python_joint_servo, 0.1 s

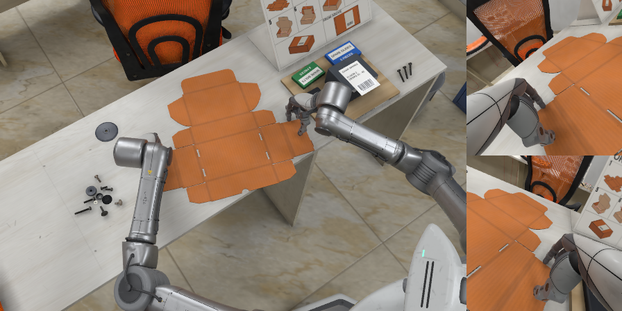R joints 50 23 -37 92 37 -86 51, 719 -59 21, -17 19 -97, 98 10 -15, 31, tips 13 18 134, 16 83 135, 7 47 80, -11 44 71. L joints 46 54 -33 83 68 -70 21, 738 370 22, -18 -17 -97, -97 18 15, 32, tips 13 -18 134, 16 -84 135, 7 -47 81, -11 -44 72. Torso joints 573. Base. Camera 35 378 1302, 45 -15 -88, -34 -94 -1
right.servo_j([0.870, 0.403, -0.646, 1.610, 0.647, -1.502, 0.897])
right.gripper.move(0.031)
right.move_thumb(0.013, 0.018, 0.134)
right.move_index(0.016, 0.083, 0.135)
right.move_middle(0.007, 0.047, 0.080)
right.move_ring(-0.011, 0.044, 0.071)
left.servo_j([0.804, 0.940, -0.583, 1.455, 1.189, -1.221, 0.367])
left.gripper.move(0.032)
left.move_thumb(0.013, -0.018, 0.134)
left.move_index(0.016, -0.084, 0.135)
left.move_middle(0.007, -0.047, 0.081)
left.move_ring(-0.011, -0.044, 0.072)
torso.move(0.573)
base.move(0.000, 0.000, 0.000)

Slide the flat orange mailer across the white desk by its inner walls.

right.servo_j([0.875, 0.408, -0.651, 1.606, 0.694, -1.479, 0.820])
right.gripper.move(0.030)
right.move_thumb(0.013, 0.017, 0.134)
right.move_index(0.016, 0.082, 0.135)
right.move_ring(-0.010, 0.043, 0.071)
left.servo_j([0.685, 1.019, -0.541, 1.650, 1.142, -1.232, 0.547])
left.gripper.move(0.031)
left.move_thumb(0.013, -0.018, 0.135)
left.move_index(0.016, -0.083, 0.136)
left.move_ring(-0.010, -0.043, 0.072)
torso.move(0.574)
